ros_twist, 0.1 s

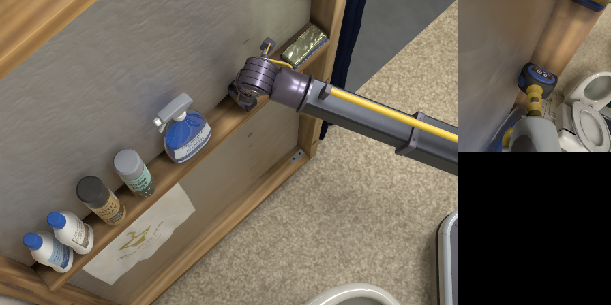R 330 872 1161, 20 21 -96, -12 -97 -23, 0. Camera -277 787 2784, 27 7 -96, 4 -100 -6

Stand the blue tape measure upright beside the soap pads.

twist: {linear: {x: 0.000, y: 0.000, z: 0.000}, angular: {x: 0.00, y: 0.00, z: 0.00}}
gripper: {position: 0.000}
